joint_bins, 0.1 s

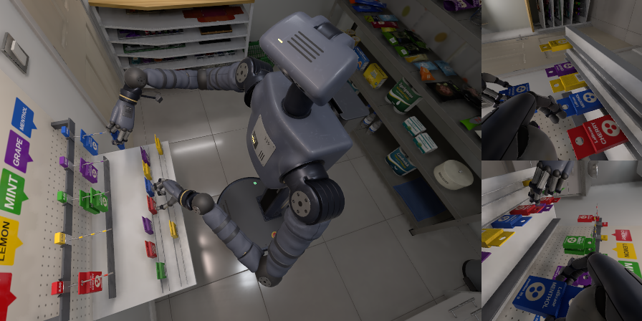R joints 27 47 -12 108 76 -67 -80, 578 -260 239, 70 -1 -71, 1 100 0, 47, tips 15 15 125, 24 77 125, 7 77 125, -10 42 56, -22 42 51. L joints 19 24 -53 118 8 -46 -45, 490 -20 118, 85 -2 -53, 2 100 0, 62, tips 15 -8 125, 24 -85 125, 7 -86 126, -10 -40 66, -21 -39 60. Torso joints 739. Base. Camera 346 311 948, -23 -42 -88, -94 31 9

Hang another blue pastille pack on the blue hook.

134 125 125 121 128 127 125 87 128 128 128 128 128 128 128 128 128 128 128 128 128 128 128 128 127 127 120 128 135 127 165 128 128 128 128 128 128 128 128 128 128 128 128 128 128 128 128 128 128 128
